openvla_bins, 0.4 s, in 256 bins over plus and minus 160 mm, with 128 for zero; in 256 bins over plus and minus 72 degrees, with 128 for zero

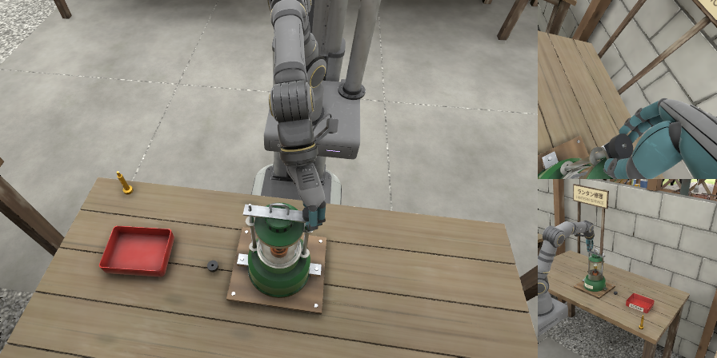R 78 64 676, 1 59 81, 24 79 -57, 32, tips 13 17 104, 18 61 105, 4 62 105. Base. Camera 868, -2 -60 -80

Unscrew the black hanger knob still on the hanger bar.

128 128 128 129 175 191 101 128 128 128 128 128 128 128 128 128 128 128 128
